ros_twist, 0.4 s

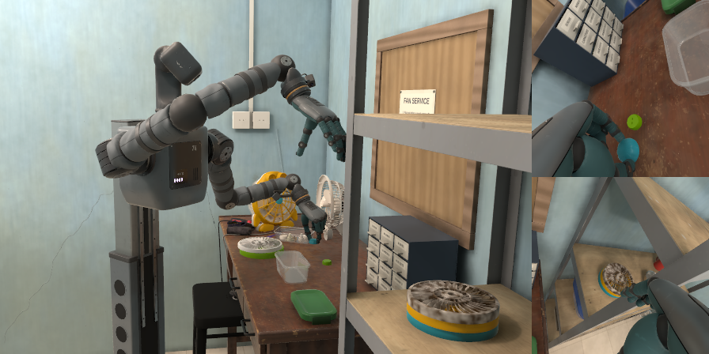R 513 41 1201, 0 0 -100, 100 0 0, 96, tips 15 -12 123, 21 106 124, 4 106 125, -13 107 122, -28 104 102. L 222 541 825, 4 14 -99, -97 26 0, 13, tips 15 -27 124, 15 -67 126, 6 -44 64, -10 -41 57, -21 -41 52. Camera 1054 -960 1328, -56 81 -16, 82 57 1

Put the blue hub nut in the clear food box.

right_twist: {linear: {x: 0.000, y: 0.000, z: 0.000}, angular: {x: 0.00, y: 0.00, z: 0.00}}
right_gripper: {position: 0.096}
right_thumb: {thumb_x: 0.000, thumb_y: 0.000, thumb_z: 0.000}
right_index: {index_x: 0.000, index_y: 0.000, index_z: 0.000}
right_middle: {middle_x: 0.000, middle_y: 0.000, middle_z: 0.000}
right_ring: {ring_x: 0.000, ring_y: 0.000, ring_z: 0.000}
right_little: {little_x: 0.000, little_y: 0.000, little_z: 0.000}
left_twist: {linear: {x: 0.010, y: -0.233, z: 0.055}, angular: {x: 0.01, y: -0.01, z: -0.52}}
left_gripper: {position: 0.000}
left_thumb: {thumb_x: 0.000, thumb_y: -0.007, thumb_z: -0.003}
left_index: {index_x: 0.000, index_y: 0.008, index_z: -0.002}
left_middle: {middle_x: 0.000, middle_y: 0.000, middle_z: 0.000}
left_ring: {ring_x: 0.001, ring_y: -0.005, ring_z: -0.001}
left_little: {little_x: -0.001, little_y: -0.002, little_z: -0.002}
